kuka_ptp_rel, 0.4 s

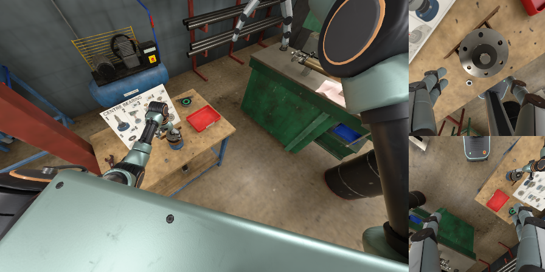R joints 112 -19 5 8 -116 -69, 622 -29 674, 0 0 -100, 0 100 0, 126, tips 0 -75 146, 12 74 147, -12 74 147. L joints 16 14 83 14 -100 96, 504 335 156, -1 0 -100, 14 -99 0, 108, tips 0 63 146, 12 -62 147, -12 -61 147. Torso joints 929. Base. Camera 123 18 857, 52 13 -84, 24 -97 0

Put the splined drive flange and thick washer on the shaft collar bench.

R: PTP_REL {A1 0.12, A2 0.00, A3 -0.17, A4 0.03, A5 0.06, A6 -0.01}
L: PTP_REL {A1 6.20, A2 -2.02, A3 -8.59, A4 -2.42, A5 2.50, A6 8.59}
L: GRIP(107.6)
